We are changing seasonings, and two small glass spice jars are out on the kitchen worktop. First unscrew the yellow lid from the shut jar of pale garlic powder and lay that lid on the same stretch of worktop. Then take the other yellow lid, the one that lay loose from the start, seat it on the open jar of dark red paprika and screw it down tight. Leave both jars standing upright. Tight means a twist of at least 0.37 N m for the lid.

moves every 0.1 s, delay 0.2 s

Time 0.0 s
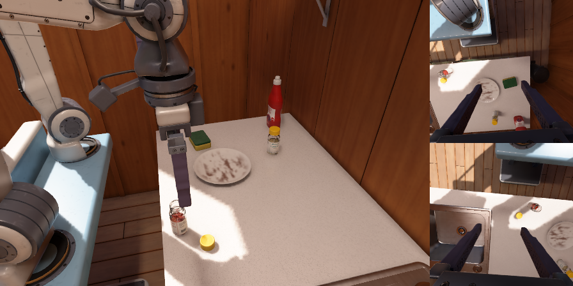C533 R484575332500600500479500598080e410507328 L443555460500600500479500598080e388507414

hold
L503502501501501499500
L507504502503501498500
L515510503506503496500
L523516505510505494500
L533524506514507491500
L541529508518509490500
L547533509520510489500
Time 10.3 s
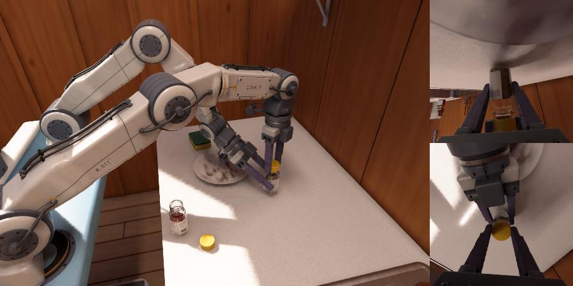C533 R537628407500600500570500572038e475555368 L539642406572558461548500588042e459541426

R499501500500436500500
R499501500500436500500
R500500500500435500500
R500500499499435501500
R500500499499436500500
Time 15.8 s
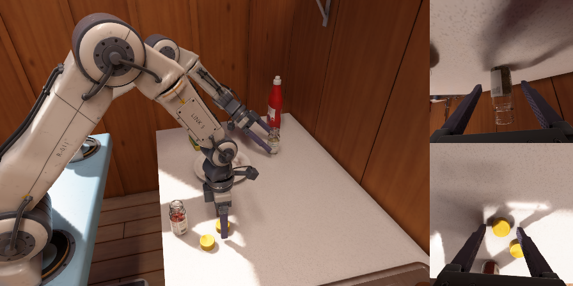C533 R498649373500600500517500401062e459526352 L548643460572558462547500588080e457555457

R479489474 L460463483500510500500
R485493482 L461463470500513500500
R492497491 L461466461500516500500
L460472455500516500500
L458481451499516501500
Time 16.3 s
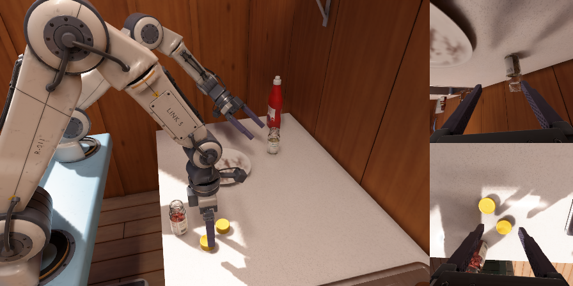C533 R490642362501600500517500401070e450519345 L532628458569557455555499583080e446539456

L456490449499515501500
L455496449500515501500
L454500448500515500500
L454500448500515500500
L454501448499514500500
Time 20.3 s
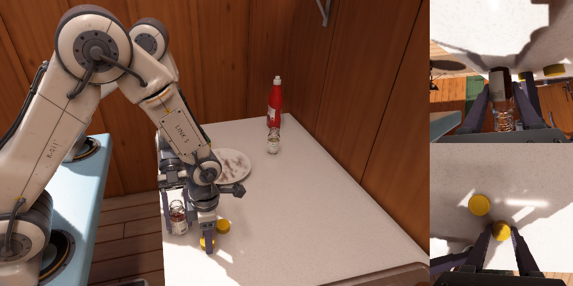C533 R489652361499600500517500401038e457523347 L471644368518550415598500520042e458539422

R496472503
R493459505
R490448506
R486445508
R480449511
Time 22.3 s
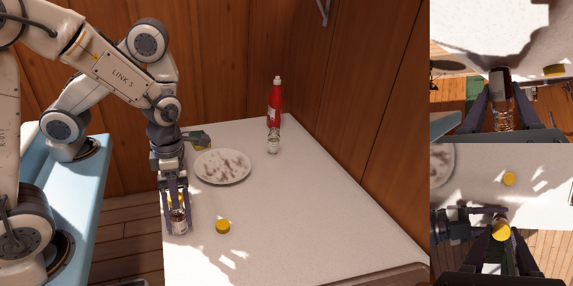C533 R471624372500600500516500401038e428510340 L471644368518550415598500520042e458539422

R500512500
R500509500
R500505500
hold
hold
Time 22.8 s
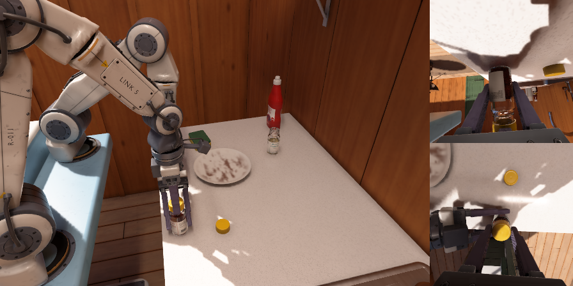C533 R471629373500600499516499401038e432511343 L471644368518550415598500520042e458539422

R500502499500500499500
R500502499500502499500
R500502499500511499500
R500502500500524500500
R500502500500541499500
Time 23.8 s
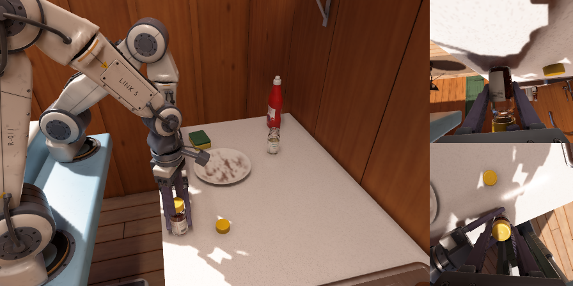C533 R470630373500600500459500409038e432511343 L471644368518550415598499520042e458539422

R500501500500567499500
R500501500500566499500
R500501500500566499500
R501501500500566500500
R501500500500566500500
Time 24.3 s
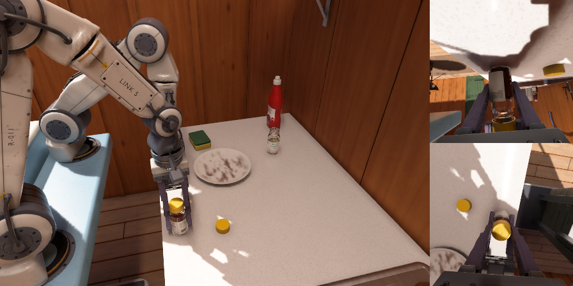C533 R470630373500600500401500483038e432511343 L471644368518550415598500520042e458539422

R501500500500566500500
R501500500500566499500
R501500500500566499500
R501500500500566499500
R501500500500566500500
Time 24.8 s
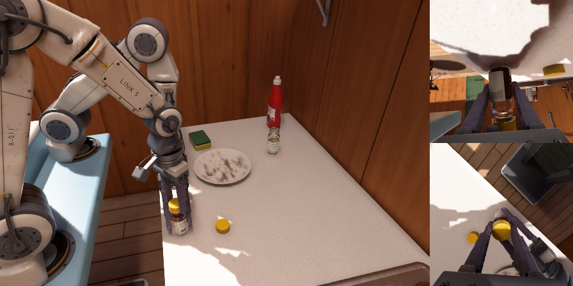C533 R470630373500600500424500565038e432511343 L471644368518550415598500520042e458539422

R501500500500567500500
R501500500500567500500
R501499500500567499500
R501499500500565499500
R501499500500561499500
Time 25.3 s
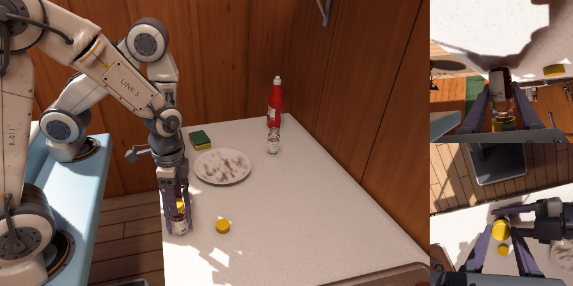C533 R470630373500600500521500598038e432511343 L471644368518550415598500520042e458539422

R501499500500555499500
R501499500500545499500
R501499500500536499500
R501499500500526499500
R501499500500519499500
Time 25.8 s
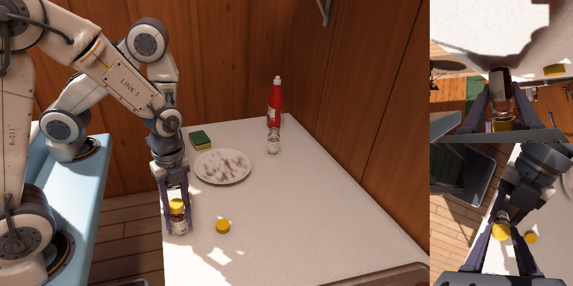C533 R470630373500600499588500548038e432511343 L471644368517550415598500520042e458539422

R501499500500512499500
hold
hold
hold
R502499500500503500520 L501500500500498500524
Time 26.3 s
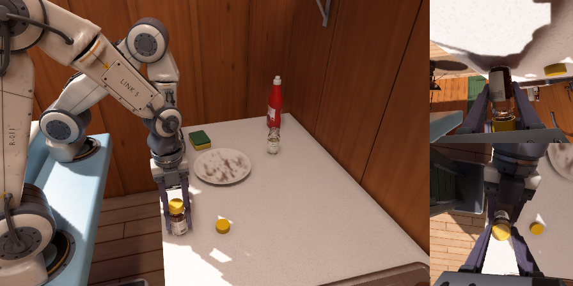C533 R470630373500600499597500525038e432511343 L471644368516550415598500518042e458539422

hold
hold
hold
R499499500 L500499501500499500500
R499496500 L499498504
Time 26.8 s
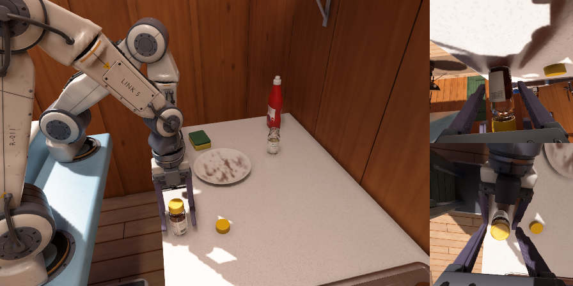C533 R471630373500600500597500523058e432511343 L471645368517550415598500519066e458539422

R499491500 L498495509500499500514
R498481498 L497490517
R495472496500500500511 L495484526500500500500
R489463492 L493478536
R484457489500500500510 L492475542
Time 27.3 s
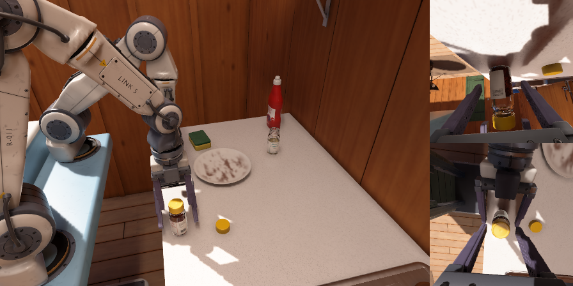C533 R471628373500600499597500522058e430510342 L471644370518550415598500520080e457538424

R480456486 L492475543
R479458485 L492477539
R482468487 L494483530
R487477490 L496488520
R493487495 L498494510
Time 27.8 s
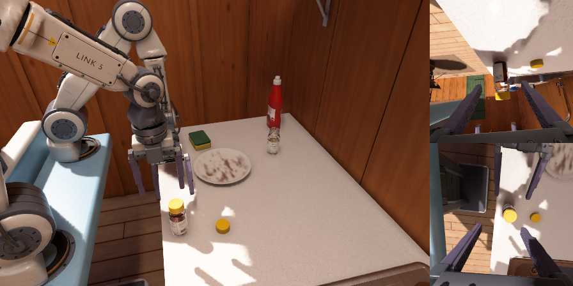C533 R464610368501600500597499522079e414507330 L467633387518550415598500521080e445529437

hold
hold
R500500500
hold
hold
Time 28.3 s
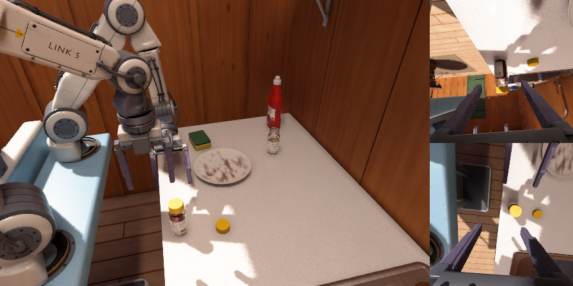C533 R461604365500600500597500522079e408507325 L466630392518550415598500520080e441526440

hold
hold
hold
hold
hold
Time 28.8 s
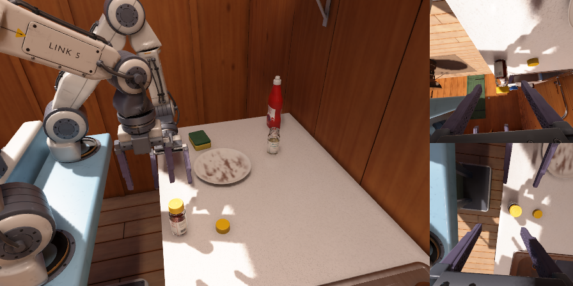C533 R460604365500600499597500522079e408507325 L466630392518550415598500520080e441526440

hold
hold
hold
hold
hold
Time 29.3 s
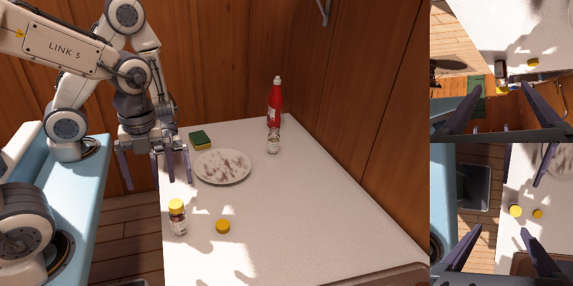C533 R460604365500600499597500522079e408507325 L466630392518550415598500520080e441526440

hold
hold
hold
hold
hold
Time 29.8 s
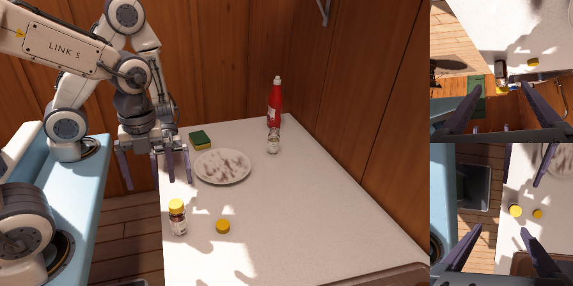C533 R461604365500600499597500522079e408507325 L466630392518550415598500520080e441526440

done
